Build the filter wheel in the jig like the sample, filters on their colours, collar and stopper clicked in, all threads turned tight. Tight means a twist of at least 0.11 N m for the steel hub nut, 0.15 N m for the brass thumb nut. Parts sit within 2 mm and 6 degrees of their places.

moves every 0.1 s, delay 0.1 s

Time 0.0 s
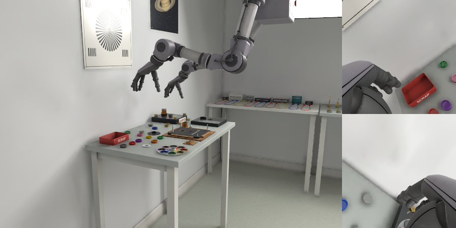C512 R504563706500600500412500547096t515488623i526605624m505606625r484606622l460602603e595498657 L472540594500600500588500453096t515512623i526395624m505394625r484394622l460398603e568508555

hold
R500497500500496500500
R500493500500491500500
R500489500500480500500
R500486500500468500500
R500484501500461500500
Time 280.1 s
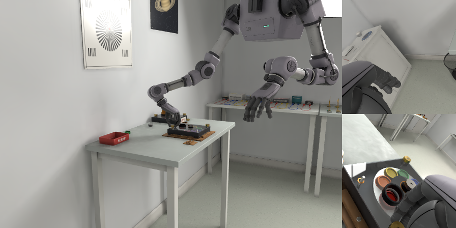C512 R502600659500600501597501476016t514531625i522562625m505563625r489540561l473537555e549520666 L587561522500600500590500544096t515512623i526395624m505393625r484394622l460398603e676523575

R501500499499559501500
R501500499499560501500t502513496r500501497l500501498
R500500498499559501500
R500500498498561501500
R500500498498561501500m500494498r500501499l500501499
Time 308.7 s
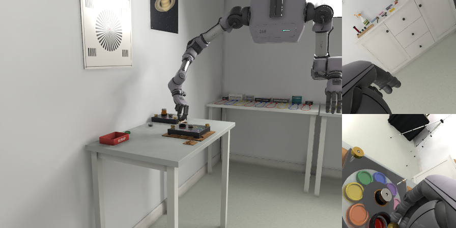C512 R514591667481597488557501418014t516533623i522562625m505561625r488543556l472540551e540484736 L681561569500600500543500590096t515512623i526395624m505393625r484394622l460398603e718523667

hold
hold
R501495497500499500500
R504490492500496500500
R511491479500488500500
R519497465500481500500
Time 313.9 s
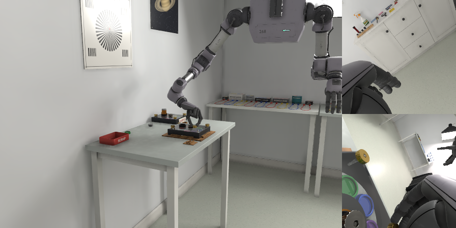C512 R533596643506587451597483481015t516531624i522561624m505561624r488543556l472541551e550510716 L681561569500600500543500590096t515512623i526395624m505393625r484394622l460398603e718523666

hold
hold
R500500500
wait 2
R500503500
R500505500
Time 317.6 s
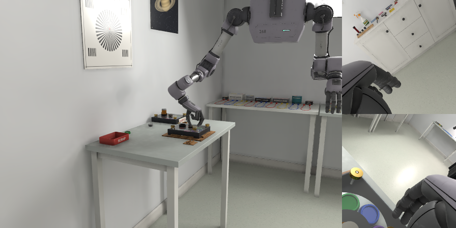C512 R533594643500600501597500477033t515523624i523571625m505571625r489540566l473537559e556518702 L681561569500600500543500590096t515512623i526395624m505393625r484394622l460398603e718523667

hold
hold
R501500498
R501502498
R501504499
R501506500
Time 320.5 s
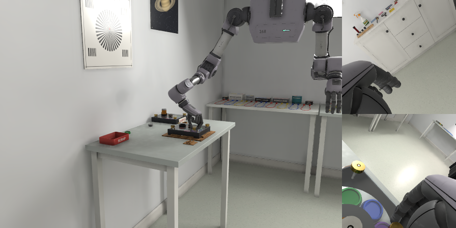C512 R534598642500600501597500477016t515531625i522561626m505562626r489540561l473537556e558520700 L681561569500600500543500590096t515512623i526395624m505393625r484394622l460398603e718523667

R499486475500502500500l500501498
R498490470500502500500r500501497l500501498
R499496475500502500500
R499500486r500501498l500501498
R500501494
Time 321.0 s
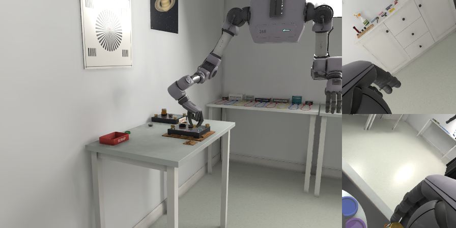C512 R533594632500600501597500474016t515530625i522561625m505562626r488541557l473538553e558521692 L681561569500600500543500590096t515512623i526395624m505393625r484394622l460398603e718523667

hold
Rr500501499l500501499
hold
hold
R505501503
R510502506
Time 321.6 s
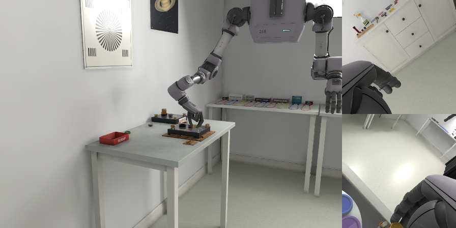C512 R533594630500600501597500474016t515530625i522561625m505562626r488543556l472540551e558521690 L681561569500600500543500590096t515512623i526395624m505393625r484394622l460398603e718523667

R511504507
R508504505
R504504502
R501505501
R500506500
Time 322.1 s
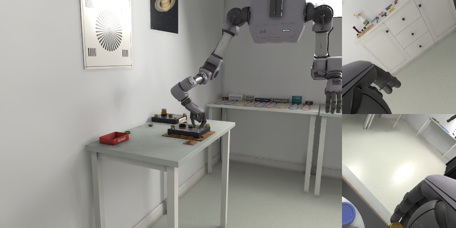C512 R537596633500600501597500474016t515530625i522561625m505562626r488543556l472540551e561522694 L681561569500600500543500590096t515512623i526395624m505393625r484394622l460398603e718523666

R500506500
R500506500
R500505500
hold
hold
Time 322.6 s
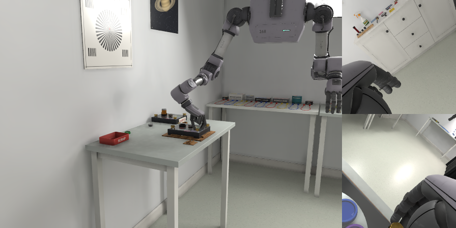C512 R537599632500600500597500474016t515531625i522561625m505562626r488543556l472540551e561523692 L681561569500600500543500590096t515512623i526395624m505393625r484394622l460398603e718523667

hold
R500501501500525501500
R500501501499550501500
R501501501499560500500
R501501500499562500500t502513496i500494498m500491497
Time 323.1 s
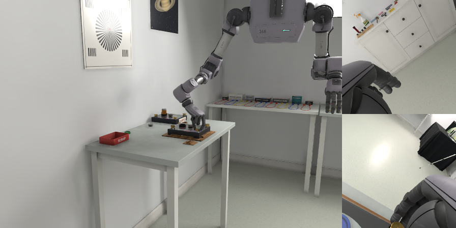C512 R537599632499600501575501434016t515531624i522561625m505563626r488543556l472540551e562521702 L682561569500600500543500590096t515512623i526395624m505393625r484394622l460398603e718523666

R501501500499560501500t502514496i499493498
R501501500499560501500t502515496i499492498m500490497
R500500500498556501500
R500500500499553501500m500490496
R500501499499552501500t501515495
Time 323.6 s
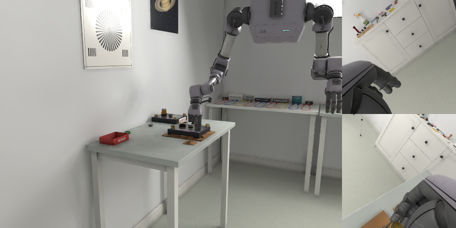C512 R538599632500600500480500402015t516532625i522562626m505562626r488543556l472540551e580522719 L682561569500600500543500590096t515512623i526395624m505393625r484394622l460398603e718523666

R500501499500552501500
R500501500500551502500
R500501499500555502500
R499501499500557501500
R499501500500560501500
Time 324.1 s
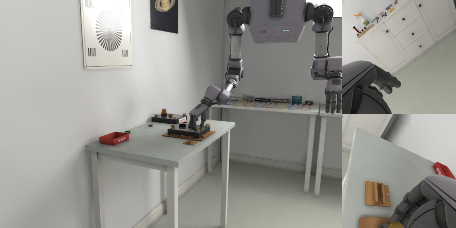C512 R537599631499600500408499461015t515531624i522561626m505562626r488543556l472540551e603527708 L681561569500600500543500590096t515512623i526395624m505393625r484394622l460398603e718523667

R499501500501561501500
R499501500501560500500
R499500501501562500500
R499501501501561500500
R499500501501557500500
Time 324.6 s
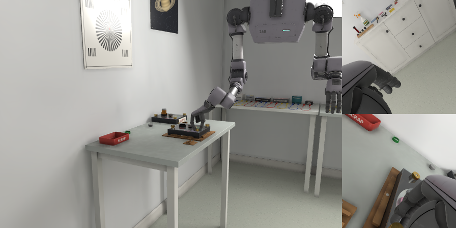C512 R537599631498600500424499565015t515531624i522560625m505562626r488543556l472540551e603531683 L681561569500600500543500590096t515512623i526395624m505393625r484394622l460398603e718523667

R500500501501536500500
R500500500
R500500500501503499500
Rt502511497i500496499m500493498
hold
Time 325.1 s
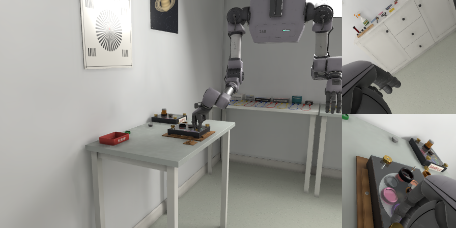C512 R536599631498600502459498591016t514531624i522560625m505562626r488543556l472540551e594530670 L681561569500600500543500590096t515512623i526395624m505393625r484394622l460398603e718523667

R500500500500499499500t502509498i500497499m500495498
R500501501500498499500t500503499i500499499m500498499
R501501501500496500500t499500500i500500499m500500499
R501500501500491500500t499500500i500501500m500501500
R501499501500485500500t500500499m500501500
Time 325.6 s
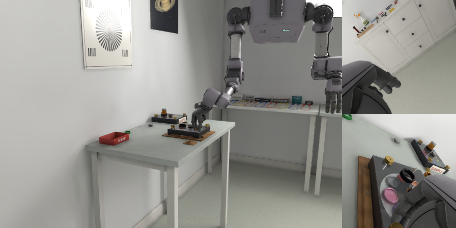C512 R536599632499600501452498588019t514529625i522562625m505563626r488543556l472540551e596530672 L681561569500600500543500590096t515512623i526395624m505393625r484394622l460398603e718523667

R501499500500469500500t500499500i500501500m500501500
R501499500500453500500t500498500i500503500m500503500
R501499501500444500500t500496500i500503500m500504500
R501499500500442500500t500497500
R501499500500443500500t500500499i500503500r500498504l500499504
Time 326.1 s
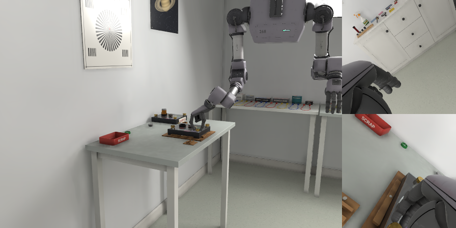C512 R537599632499600501407499536025t515525625i522565625m505567626r488543556l472540551e604530685 L682561569500600500543500590096t515512623i526395624m505393625r484394622l460398603e718523666

R501499500500443500500t500502500i500502500r500497506l501498505
R501499501499443500500r500498507l501498506
R500499500499444500500r500500506l500499504
R500499500499444500500l500500503
R500499500499446500500m500499499l500500502
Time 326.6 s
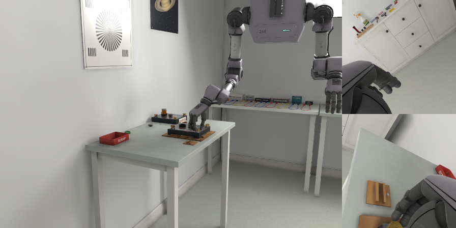C512 R537599632499600501421500438026t515527625i522567625m505567626r489540564l473538558e602527709 L682561569500600500543500590096t515512623i526395624m505393625r484394622l460398603e718523666

R500499500499448499500r500500501
R500499500500448499500
R499499500500446499500
R500499500500444499500
R500498500500443498500
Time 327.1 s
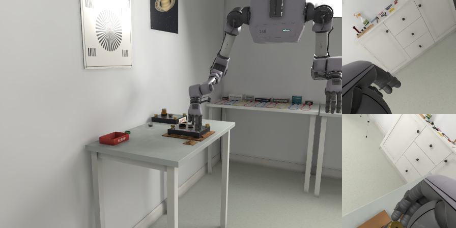C512 R537599632498600501516501401025t515527625i522567625m505566625r489540566l473538559e573520718 L681561569500600500543500590096t515512623i526395624m505393625r484394622l460398603e718523666

R500498500500443498500
R499499499500441498500
R499499499500442498500
R500499499501442498500
R500500500501443499500
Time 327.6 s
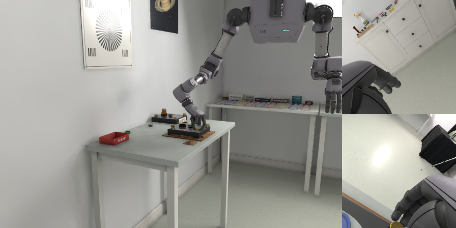C512 R537599632499600499593501463025t515527625i522567625m505566625r489540566l473538559e561522696 L681561569500600500543500590096t515512623i526395624m505393625r484394622l460398603e718523667

R500501500501442499500
R499501499502442499500
R500500498502457499500
R501499498502479500500
hold
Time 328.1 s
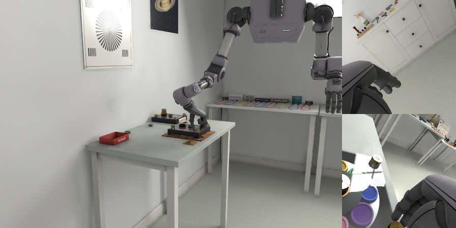C512 R537599632501600500591499540025t515527625i522567625m505566625r489540566l473538559e566524674 L682561569500600500543500590096t515512623i526395624m505393625r484394622l460398603e718523667

R500500501
Rt500501500
Rt500504500i500496500m500497500
Rt500506500i500495500m500496500
Ri500495500m500496500
Rt500500499i499495500m500496500
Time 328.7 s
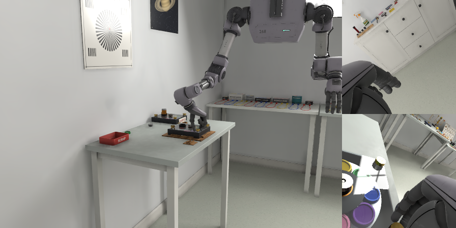C512 R537599632500600501591500542020t515529625i522564625m505564625r489540566l473538559e567525672 L681561569500600500543500590096t515512623i526395624m505393625r484394622l460398603e718523667

Rt500499499i499495500m500501500
Rt501505499i500499500m500499500
Rt501511498i500499499m500498499r500500499l500500499
Rt501513497i500498498m500496498r500500497l500500497
R500500500500515500500t501509498m500497499
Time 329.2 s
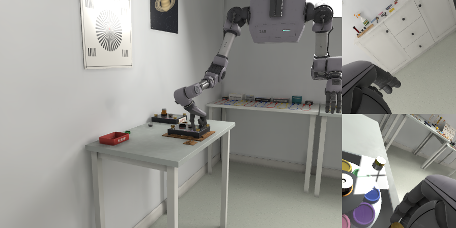C512 R537599632500600501591500542017t515530624i522561625m505563625r489540564l473538558e567525672 L681561569500600500543500590096t515512623i526395624m505393625r484394622l460398603e718523667

R501501500499538500500t501510498i500496499m500496499r500500497l500500498
R501500501499553500500r500500497l500500498
R501500500499558500500t501510497i500495499m500495498l500500498
R501500500499559500500t501511497i500494498m500494497r500500497l500500498
R501500499498560500500t501512496l500501498
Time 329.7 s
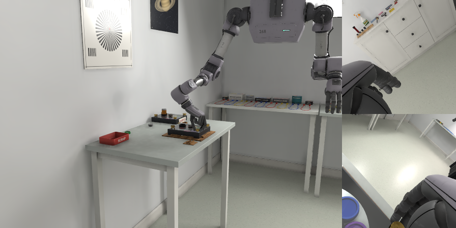C512 R537599632499600501594501467016t515531624i522561625m505563625r489540560l473538555e562523690 L681561569500600500543500590096t515512623i526395624m505393625r484394622l460398603e718523666

R501500499498559500500t501512497r500501497l500501498
R500500499498559501500l500501498
R500500499499559501500
R500500499499557501500r500501499l500501499
R499500499498556501500
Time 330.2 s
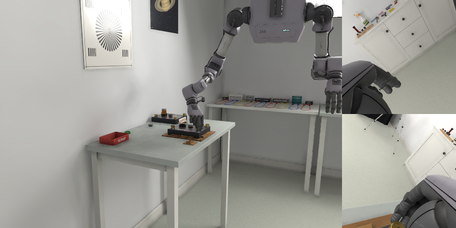C512 R538599632500600501516501401016t514532624i522562625m505564625r488541557l473539552e570520716 L681561569500600500543500590096t515512623i526395624m505393625r484394622l460398603e718523666

R499500499499552502500
R499500499499552502500
R499500499500552502500
R498500499500551502500
R498500500500554502500
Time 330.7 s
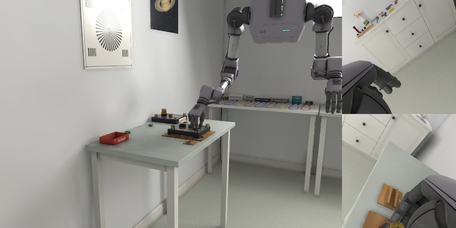C512 R538599632500600500428500430016t515532625i522562625m505564625r488542556l472540552e596525714 L682561569500600500543500590096t515512623i526395624m505393625r484394622l460398603e718523667

R498500500500557502500
R498500500500559501500
R498500501500559501500
R498500501500559501500
R498500502501558501500
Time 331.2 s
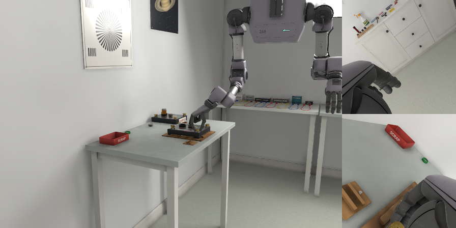C512 R537599631499600500407499538016t515531625i522561625m505563625r488542556l472540552e605530688 L682561569500600500543500590096t515512623i526395624m505393625r484394622l460398603e718523667

R499500502501558500500
R499500502501557500500
R500500502501536500500
R500500502501514500500
hold
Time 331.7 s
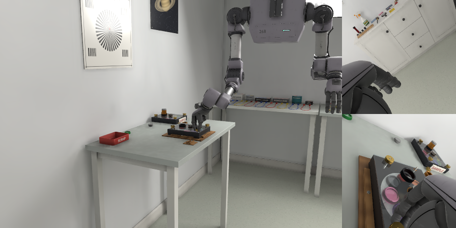C512 R536599631499600501458498591016t514531625i522561625m505563625r488542556l472540552e595530671 L681561569500600500543500590096t515512623i526395624m505393625r484394622l460398603e718523667

hold
R500500502500498499500t501510498i500495499m500495499r500501499l500501499
R500500502500495499500t500504499i500498499m500498499r500501500
R501499502500491500500t500500499i500501500m500501500r500499500l500499500
R501499501500484500500t500500499r500499501l500499501
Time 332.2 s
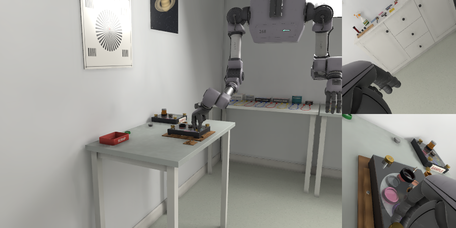C512 R536599632499600501455498589017t515530625i522561625m505563625r488543556l472540551e595530671 L681561569500600500543500590096t515512623i526395624m505393625r484394622l460398603e718523667

R501499500500468500500i500501500m500502500
R500499500500452500500t499500500i500501500
R502499501500443500500t499498500i500503500m500503500
R501499501500442500500t499497500i500503500
R500499500500440500500t500498500m500501500
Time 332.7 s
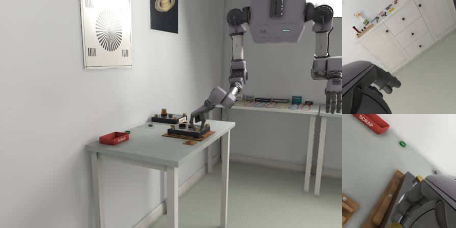C512 R537599632499600501407499538023t514528625i522564625m505566625r488542557l472539552e604531685 L682561569500600500543500590096t515512623i526395624m505393625r484394622l460398603e718523666

R501499500500441500500r500499503l500499503
R501498500499441500500t501500500i500501500r500499505l500499505
R501498500499441500500r500498506l500498505
R500498500499445500500r500499505l500499504
R500498500499447500500t500501500r500500504l500500503
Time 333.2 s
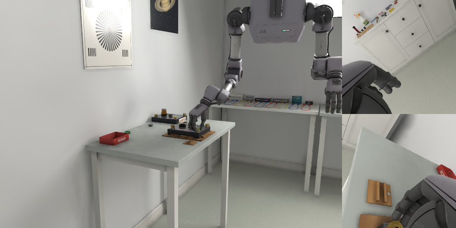C512 R537599632499600502421501439026t515526625i522567625m505567625r489540562l473538557e602527709 L681561569500600500543500590096t515512623i526395624m505393625r484394622l460398603e718523666

R500497500498447500500l500500502
R500497500498447500500
R500498500499446500500
R500498499499444499500
R500498500500441499500
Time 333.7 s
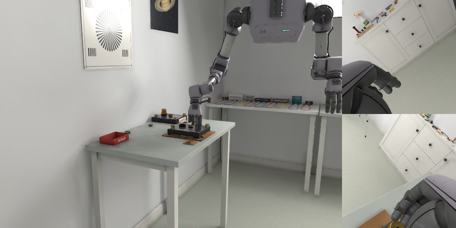C512 R538599632499600501515501401025t515527625i522567625m505567625r489541565l473537559e573520718 L682561569500600500543500590096t515512623i526395624m505393625r484394622l460398603e718523666

R499497499499442499500
R500498499499442499500
R499498499500442499500
R499499499500441499500
R499500499500443499500
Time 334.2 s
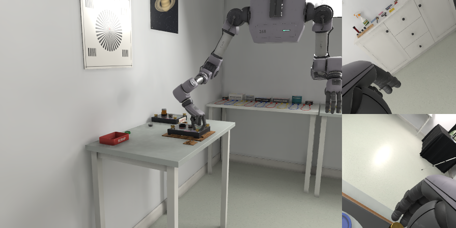C512 R537599633499600500589501455025t515527625i522567625m505567625r489541565l473537559e562521702 L681561569500600500543500590096t515512623i526395624m505393625r484394622l460398603e718523667

R500501500501443499500
R500502499501443499500
R500501498501457499500
R500500498500479500500
hold
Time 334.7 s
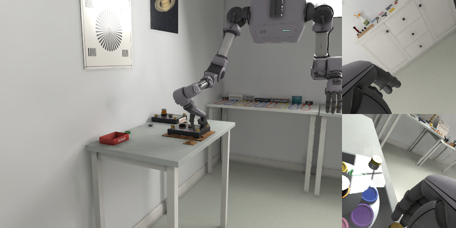C512 R537599632501600501592499540025t515527625i522567625m505567625r489541565l473537559e566524674 L682561569500600500543500590096t515512623i526395624m505393625r484394622l460398603e718523667

hold
Rt500501500
Rt500504500i500497500m500497500
Rt500505500i500495500m500496500
Rt500505500m500496500
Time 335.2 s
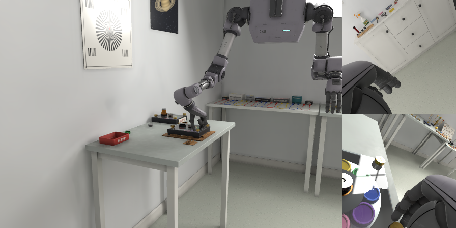C512 R537599632500600501591500542021t515529625i522565625m505565625r489541565l473537559e567525672 L681561569500600500543500590096t515512623i526395624m505393625r484394622l460398603e718523667

Rt500500499i500495500m500496500
Ri500497500m500501500
Rt501507498i500498499m500499499
R500500500t501512498i500498499m500497499r500500498l500500498
Rt501513497i500497498m500495498r500500497
R501500501500514500500t501510498i500497499m500496499l500500497
R501501501500537500500r500500497
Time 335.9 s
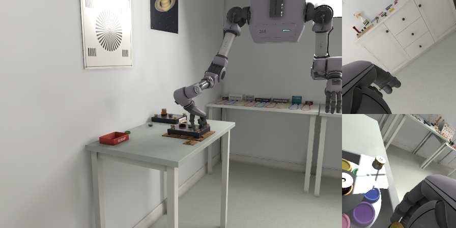C512 R537599632500600500591500542017t515531624i522562625m505563625r489541564l473538558e567525672 L681561569500600500543500590096t515512623i526395624m505393625r484394622l460398603e718523667

R501501501500553500500t501510497i500496499r500500497l500500498
R501500500499559500500t501511497m500495498l500500498
R502500500499560500500t501512497i500495499m500494498r500501497l500500498
R502500500499559500500l500501498
R501500499499559500500r500501497l500501498
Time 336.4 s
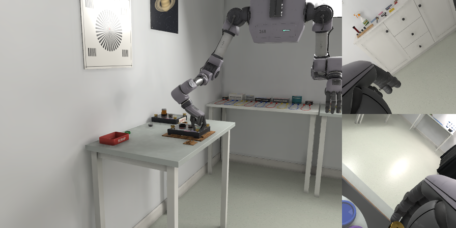C512 R537599632500600501585501448016t514531624i522562625m505563625r488541559l473538554e562521703 L681561569500600500543500590096t515512623i526395624m505393625r484394622l460398603e718523666

R501501499498560501500
R500501499498559501500
R500500499498558501500t502512497r500501499l500501499
R500500499499556501500
R500500499499554501500
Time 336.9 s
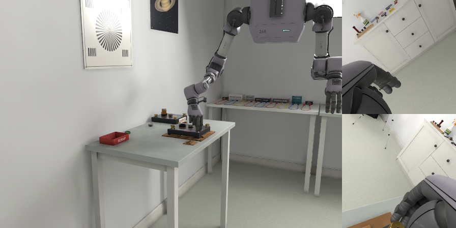C512 R537599632500600501507501400016t515531624i522562625m505563625r488542556l473539552e575521718 L681561569500600500543500590096t515512623i526395624m505393625r484394622l460398603e718523666

R499500499499552502500i500494498m500494497l500501499
R499500499499552502500
R499500499500552502500
R499500499500555502500
R499500499500558502500
